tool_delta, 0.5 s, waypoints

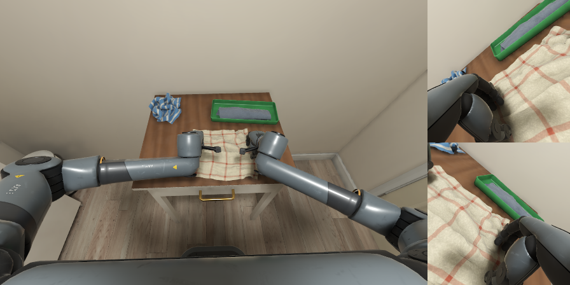R 161 618 411, 0 100 2, -2 -2 100, 48, tips 17 14 124, 26 79 124, 6 79 124, -15 79 121. L -62 620 415, -1 100 2, 4 2 -100, 36, tips 17 -20 124, 26 -73 125, 6 -73 125, -15 -73 121. Base. Head -2 54. Camera 1440, 0 81 59, 100 0 0

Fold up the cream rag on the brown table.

R500500503500500500501t500500500i500499500m500500500r500500500 L500500504500500500501t500500500i499500500m500500500r500500500 E499500
